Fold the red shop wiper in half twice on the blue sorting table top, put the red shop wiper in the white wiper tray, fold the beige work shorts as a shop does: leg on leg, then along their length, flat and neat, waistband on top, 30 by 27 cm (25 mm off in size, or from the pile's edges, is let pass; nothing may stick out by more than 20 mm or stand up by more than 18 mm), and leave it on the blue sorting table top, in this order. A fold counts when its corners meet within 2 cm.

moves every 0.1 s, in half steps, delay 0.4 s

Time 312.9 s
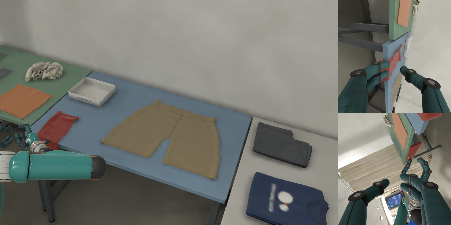C537 R356783570437503578475594475023t500480645i512519647m488519646e452755487 L329807589555533577512406532022t500520645i512481646m488481646e225773558

R570550493485544482500e493530475
R562554488482536481500e493526477
R553552482480530482500e493524481
R545548479480526482500e494520483
R537540478481520484500e494516485
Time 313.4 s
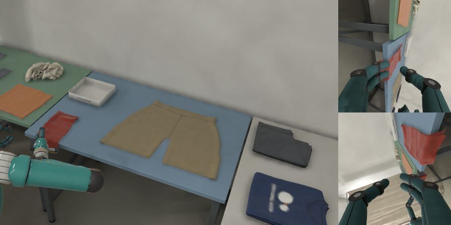C537 R377793573479513597477596483023t500480645i512519647m488519646e450764479 L329807589555533577511406532022t500520645i512481646m488481646e225773558

R527530481485514489500e496510489
R516524486489508493500e498508494
R508512493494504496500e499506498
Re497504499
hold
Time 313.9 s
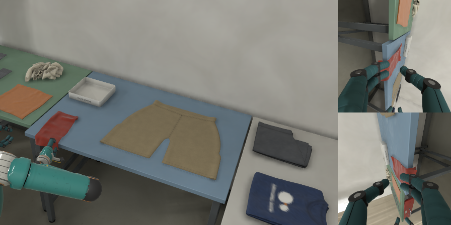C537 R390806567504532595487594469023t500480645i512519647m488519646e449769474 L329808589555533577512406532022t500520645i512481646m488481646e225773558

hold
R500502500
R498502501t500495500i500505500m500505500 L502502499t500505500i500494500m500495500
R492506501500502500500t500486500i500514500m500513500 L507506497t500514500i500486500m500486500
R484512502t500479500i500521500m500521500 L516512492t500522500i500478500m500478500
